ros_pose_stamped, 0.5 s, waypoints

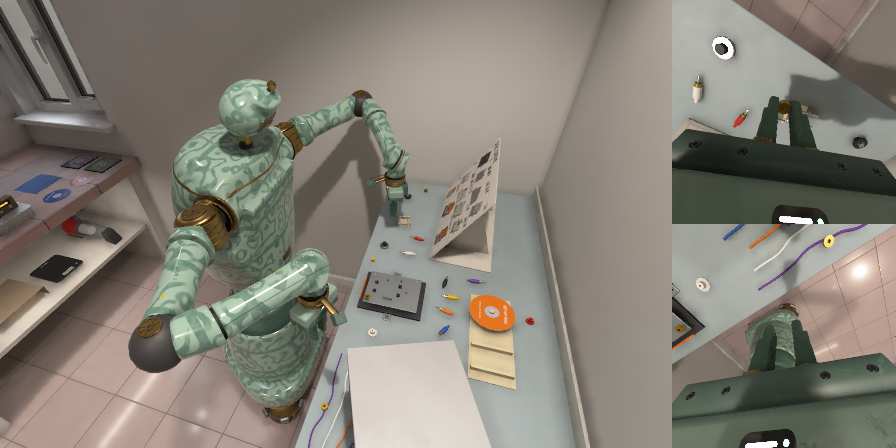R 388 -309 134, -1 0 -100, -31 -95 0, 21. L 459 263 81, 0 0 -100, -30 96 0, 15. Base. Camera 617 -753 857, -27 73 -63, 95 31 -5
right_pose: {position: {x: 0.3875, y: -0.3088, z: 0.1341}, orientation: {x: -0.988, y: 0.157, z: 0.004, w: 0.000}}
right_gripper: {position: 0.0208}
left_pose: {position: {x: 0.4588, y: 0.2627, z: 0.0806}, orientation: {x: -0.150, y: 0.989, z: 0.002, w: 0.001}}
left_gripper: {position: 0.0147}
base: {forward: 0.0000, left: 0.0000, turn_left: 0.000}

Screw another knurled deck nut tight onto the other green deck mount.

right_pose: {position: {x: 0.3877, y: -0.3089, z: 0.1341}, orientation: {x: -0.988, y: 0.157, z: 0.004, w: 0.001}}
left_pose: {position: {x: 0.4568, y: 0.0635, z: 0.0797}, orientation: {x: -0.230, y: 0.973, z: -0.001, w: 0.002}}
left_gripper: {position: 0.0084}
